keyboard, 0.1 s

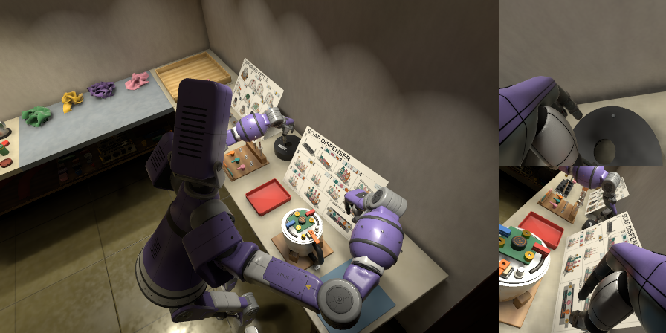R 243 890 559, 0 100 0, -32 0 95, 8, tips 15 31 124, 15 63 125, 7 43 74, -10 40 66. L 83 1061 1155, 0 100 0, -51 0 -86, 46, tips 15 -5 124, 15 -89 125, 7 -43 74, -10 -41 65. Base. Camera 1151, -8 74 67, 99 11 0

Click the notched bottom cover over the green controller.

R> x1 L> d2 f3 w3
